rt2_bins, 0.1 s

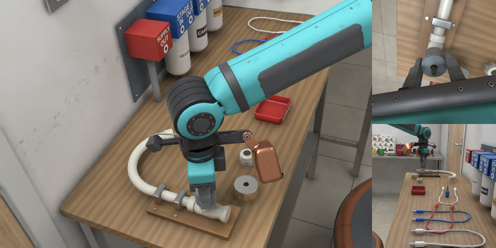R 452 481 85, 0 0 -100, 61 -79 0, 42. Camera 104 885 755, 50 -55 -67, -80 -59 -11

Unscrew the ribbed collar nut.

0 127 128 128 128 128 128 125
